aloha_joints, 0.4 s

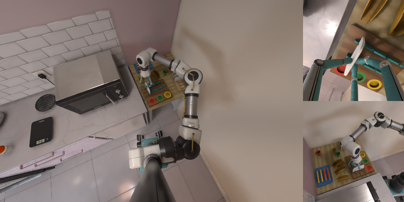R joints 112 21 -112 68 -63 93 -60, 578 -55 998, -19 -4 -98, 22 -98 0, 1, tips 0 -9 199, 5 4 198, -2 5 198. Torso joints 315. Base. Camera 91 -15 1815, 38 -6 -92, -16 -99 0
[1.961, 0.359, -1.952, 1.194, -1.092, 1.621, -1.042, 0.00, 0.000, -0.009, 0.199, 0.005, 0.004, 0.198, -0.002, 0.005, 0.198, 0.315, 0.000, 0.000, 0.000]

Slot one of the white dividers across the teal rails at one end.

[1.945, 0.360, -1.956, 1.200, -1.102, 1.604, -1.039, 0.19, 0.000, 0.016, 0.188, -0.022, -0.013, 0.183, 0.024, -0.013, 0.182, 0.315, 0.000, 0.000, 0.000]
